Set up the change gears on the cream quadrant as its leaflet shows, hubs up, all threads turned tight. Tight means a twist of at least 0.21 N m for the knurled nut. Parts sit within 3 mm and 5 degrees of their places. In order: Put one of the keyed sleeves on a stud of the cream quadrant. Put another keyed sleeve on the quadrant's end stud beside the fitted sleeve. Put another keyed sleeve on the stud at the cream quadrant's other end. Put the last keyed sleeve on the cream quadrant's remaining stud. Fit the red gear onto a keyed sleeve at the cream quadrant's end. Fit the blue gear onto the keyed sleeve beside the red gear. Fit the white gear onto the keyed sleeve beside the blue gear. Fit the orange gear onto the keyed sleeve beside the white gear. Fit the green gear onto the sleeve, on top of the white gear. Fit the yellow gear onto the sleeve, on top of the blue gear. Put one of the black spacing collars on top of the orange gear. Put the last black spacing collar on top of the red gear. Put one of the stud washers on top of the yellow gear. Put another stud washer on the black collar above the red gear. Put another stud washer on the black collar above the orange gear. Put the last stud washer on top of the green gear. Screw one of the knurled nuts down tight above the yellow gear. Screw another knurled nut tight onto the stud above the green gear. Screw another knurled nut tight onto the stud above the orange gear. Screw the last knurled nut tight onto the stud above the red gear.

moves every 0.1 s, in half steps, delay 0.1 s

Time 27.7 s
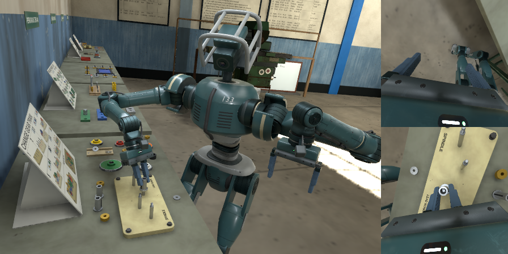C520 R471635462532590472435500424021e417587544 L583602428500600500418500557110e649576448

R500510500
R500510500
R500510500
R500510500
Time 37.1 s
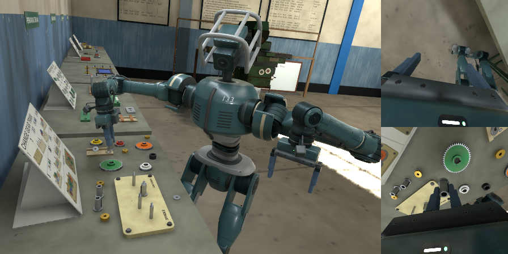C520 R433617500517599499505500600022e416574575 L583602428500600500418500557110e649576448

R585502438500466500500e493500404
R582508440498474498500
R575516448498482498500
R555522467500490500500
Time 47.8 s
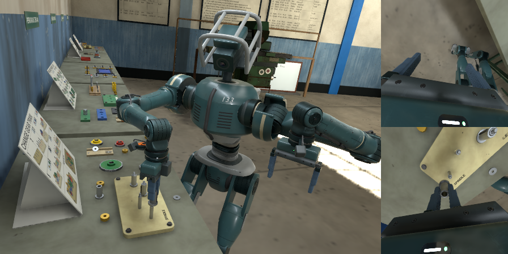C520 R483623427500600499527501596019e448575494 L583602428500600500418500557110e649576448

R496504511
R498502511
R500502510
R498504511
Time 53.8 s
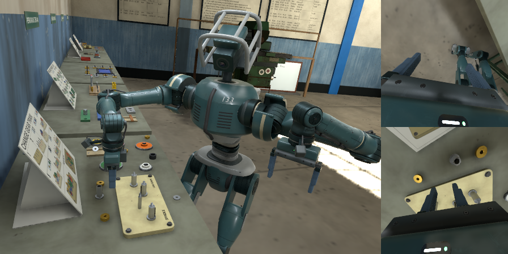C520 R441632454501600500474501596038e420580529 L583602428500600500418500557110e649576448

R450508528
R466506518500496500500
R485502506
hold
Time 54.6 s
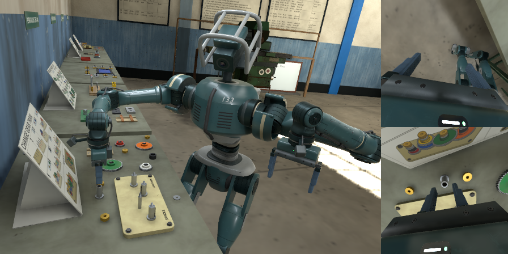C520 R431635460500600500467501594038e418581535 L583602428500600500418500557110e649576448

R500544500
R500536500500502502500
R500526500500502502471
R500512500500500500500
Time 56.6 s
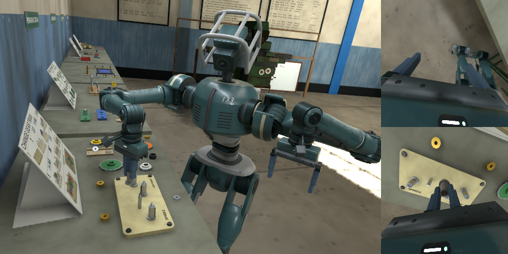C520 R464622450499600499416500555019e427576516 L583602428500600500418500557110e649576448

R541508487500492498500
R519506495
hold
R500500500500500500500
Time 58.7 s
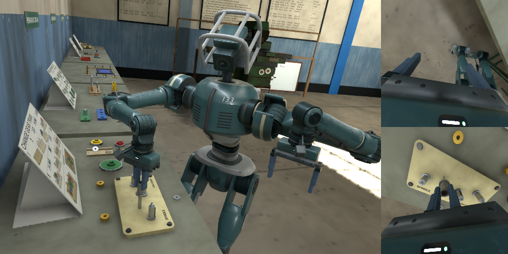C520 R470627443500600499414500551019e432578509 L583602428500600500418500557110e649576448

R500510500
R500510500
R500510500
R500512500
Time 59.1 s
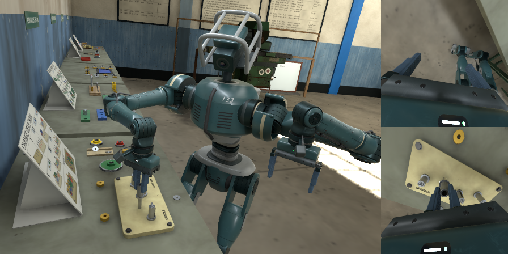C520 R470629443500600500414500551019e432579509 L583602428500600500418500557110e649576448

R500512500
R500510500
R500510500
R500510500
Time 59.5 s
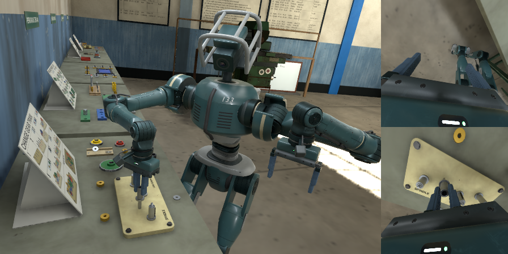C520 R470632443500600500414500551019e432580509 L583602428500600500418500557110e649576448

R500510500
R500510500
R500512500
R500512498
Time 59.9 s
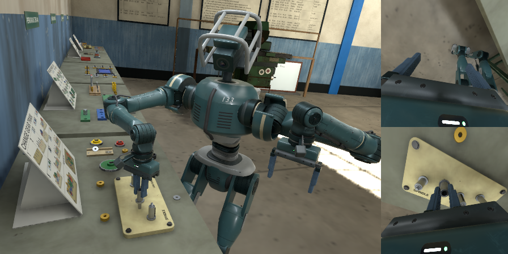C520 R470634443500600499414500551019e432582509 L583602428500600500418500557110e649576448

R500510500
R500508500
R500510500
R500510498
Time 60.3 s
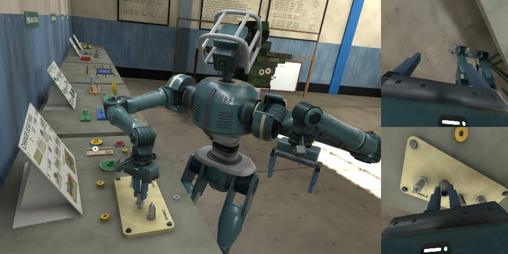C520 R470637443500600499414500551019e433583509 L583602428500600500418500557110e649576448

R500510500
R500510500
R500512500
R500512500
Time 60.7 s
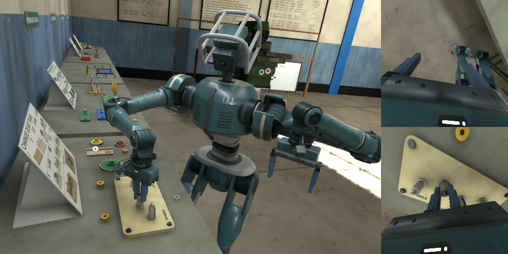C520 R470639443500600499414500551019e433584509 L583602428500600500418500557110e649576448

R500510500
hold
hold
R500504500500500500511
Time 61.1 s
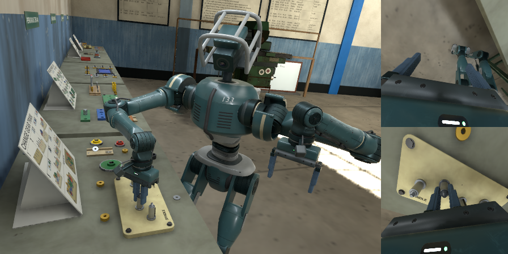C520 R470641443500600499414500551019e433585509 L583602428500600500418500557110e649576448

hold
hold
hold
R500488500
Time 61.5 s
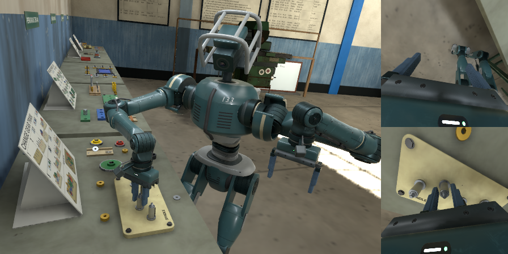C520 R470641443500600499414500552030e433585510 L583602428500600500418500557110e649576448

R500466500e498478498
R497448509500498500522e490464504
R492440524e482466515
R482446550502496500500e470480537
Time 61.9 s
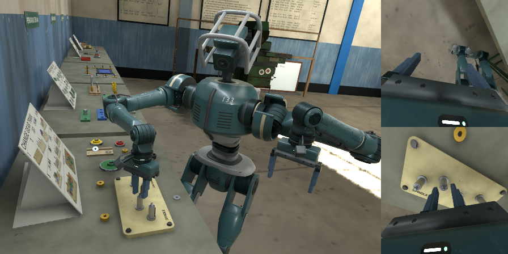C520 R469631446500600499414500551039e431579511 L583602428500600500418500557110e649576448

R472460577500494500500e456486564
R465478595500494500500e450490581
R464490601502494500500
R464498603502492500500
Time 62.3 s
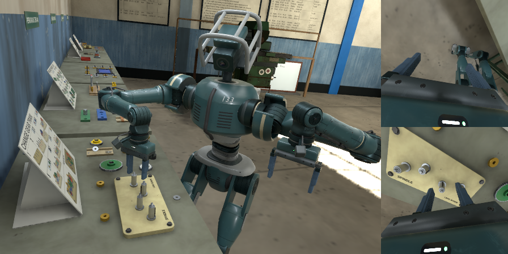C520 R462625465500600499412500547052e420577528 L583602428500600500418500557110e649576448

R464500601502490500500
R462502603502490500500
R462502603502492500500
R464500603502492500500
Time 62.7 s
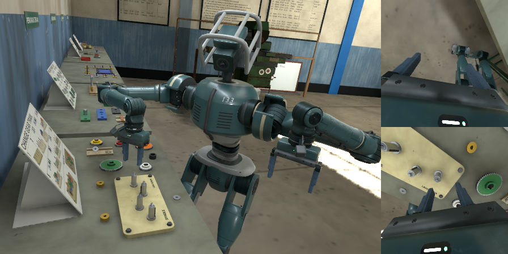C520 R454625487500600499409500541052e414577552 L583602428500600500418500557110e649576448

R464500603502490500500
R462502603502490500500
R464502603500490500500
R464500603500490500500
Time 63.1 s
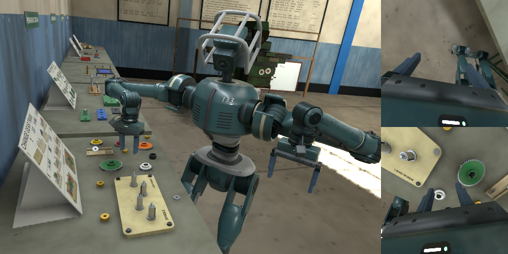C520 R446625510500600499406500534052e417575581 L583602428500600500418500557110e649576448

R464500603502490500500
R464500601502492500500
R464502601502492500500
R464506601502492500500
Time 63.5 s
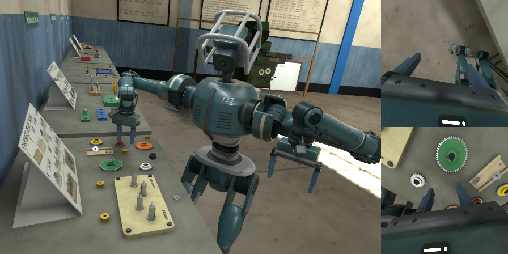C520 R437625533500600499404500527052e432570609 L583602428500600500418500557110e649576448

R464514601502492500500e596484592
R465524599500492500500e600488579
R465532595500492500500e593484562
R466540593502492500500e578484542
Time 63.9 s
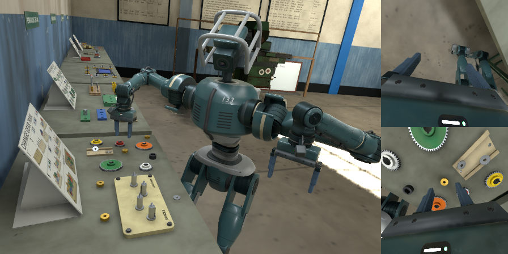C520 R430629552500600499402500522052e448568623 L583602428500600500418500557110e649576448

R469542584500494500500e568488534
R473538573
R480528554
R489516530
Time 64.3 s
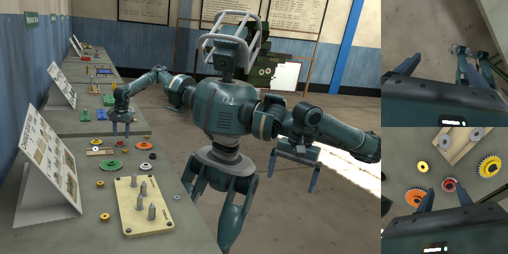C520 R424639571500600499402501519052e465564631 L583602428500600500418500557110e649576448

R496506511
hold
hold
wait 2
R498520500
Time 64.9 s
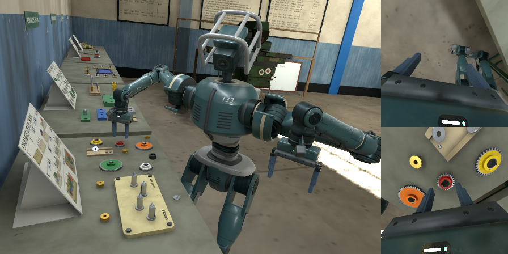C520 R423639572500600499402500519052e466564631 L583602428500600500418500557110e649576448

R494540501500498500500
R494542501
R498532500
R500518500e496508501
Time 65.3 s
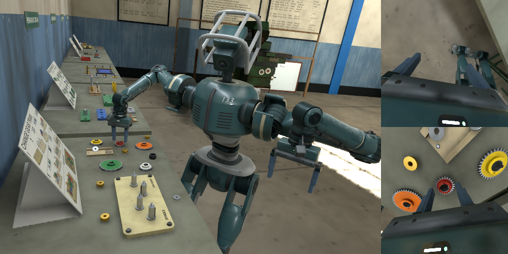C520 R422647572500600499402500518052e462564630 L583602428500600500418500557110e649576448

hold
hold
R500500500502500500470
hold
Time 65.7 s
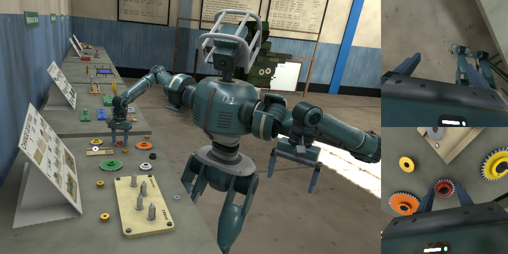C520 R422648572500600499402500518052e462565630 L583602428500600500418500557110e649576448

hold
hold
hold
hold
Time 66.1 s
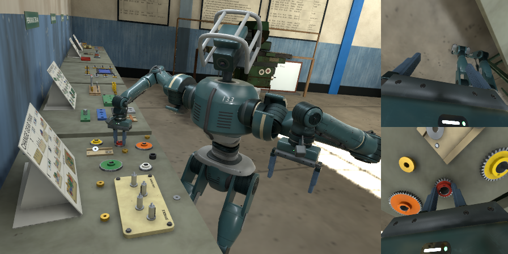C520 R422648572500600500402500518033e462565630 L583602428500600500418500557110e649576448

R500496500
R502476500
R505456493
R517450465500496500500
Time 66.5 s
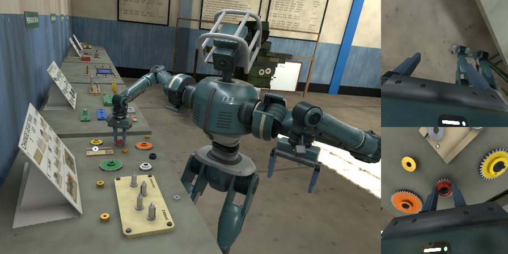C520 R422645572500600500402500518033e462565630 L583602428500600500418500557110e649576448

R528456433500492500500e468512487
R536468411500492500500
R539476405500492500500
R541482402500492500500
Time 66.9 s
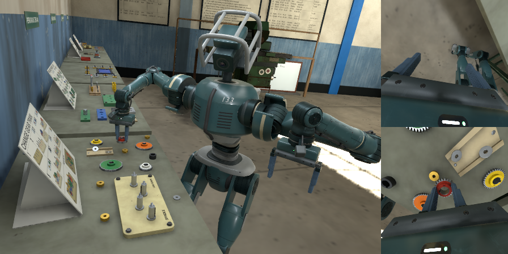C520 R430636554500600500401500512033e451567625 L583602428500600500418500557110e649576448

R543484402498490500500
R543482402498490500500
R541482402500490500500
R541482400500488500500
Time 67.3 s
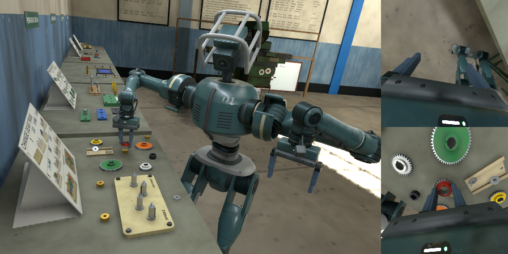C520 R438632535499600500400499505033e436570613 L583602428500600500418500557110e649576448

R541482402500488498500
R543482402500490498500e437512372
R541484400498490500500
R541482400498488500500
